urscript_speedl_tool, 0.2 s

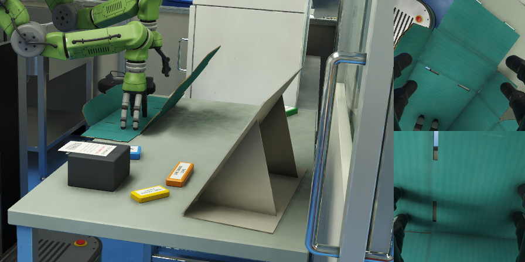R -160 528 1863, 0 100 0, 10 0 99, 126, tips 18 -74 147, 18 73 147, -18 74 146, -18 -74 146. L -141 434 2123, 3 100 9, 95 -6 30, 106, tips 18 60 147, 18 -61 147, -18 -61 147, -18 61 147. Base. Camera 1342, 2 29 96, 100 -6 0

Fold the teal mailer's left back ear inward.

speedl(in_tool([0.000, 0.000, 0.000, 0.00, 0.00, 0.00]), a=5) # right
rq_move(21) # right
set_thumb([0.000, 0.000, 0.000]) # right
set_index([0.000, 0.000, 0.000]) # right
set_middle([0.000, 0.000, 0.000]) # right
set_ring([0.000, 0.000, 0.000]) # right
speedl(in_tool([0.043, 0.093, 0.051, -0.08, 0.01, -1.15]), a=5) # left
rq_move(55) # left
set_thumb([0.000, 0.000, 0.007]) # left
set_index([0.000, 0.035, 0.006]) # left
set_middle([0.000, 0.032, 0.006]) # left
set_ring([0.000, -0.031, 0.006]) # left
set_base([0.000, 0.000, 0.00])
